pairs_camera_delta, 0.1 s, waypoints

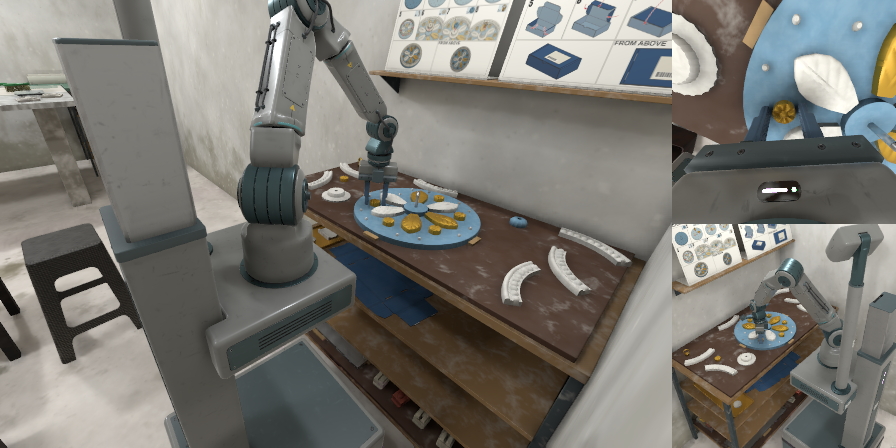R 121 -72 984, -2 87 49, 99 8 -9, 41. Base. Camera 458, 2 -87 -49

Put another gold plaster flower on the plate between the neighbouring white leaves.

position x=+0 y=+0 z=+0 rotation rx=+0.1 ry=+0.1 rz=-0.1 grip=-2 | base forward=+0 left=+0 turn_left=+0.0
